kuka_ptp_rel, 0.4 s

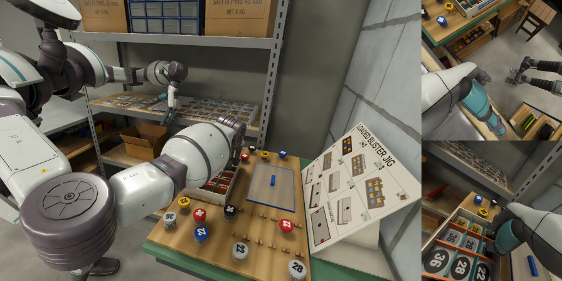R joints 100 41 -77 98 84 -51 -10, 760 -18 895, 2 10 -99, 44 89 10, 15, tips 21 40 153, 34 76 155, 9 76 154. L joints 57 77 -22 130 105 -104 20, 383 348 984, -73 14 -67, -51 53 67, 119, tips 21 14 152, 30 -130 154, 6 -130 154. Torso joints 408. Base. Camera 645 -735 1352, 3 90 -44, 100 -2 4

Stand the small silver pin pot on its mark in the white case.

R: PTP_REL {A1 2.51, A2 0.19, A3 0.83, A4 0.76, A5 1.64, A6 -2.26, A7 1.09}
R: GRIP(15.2)
L: PTP_REL {A1 -0.05, A2 -0.08, A3 -0.08, A4 -0.05, A5 -0.11, A6 0.00, A7 -0.02}
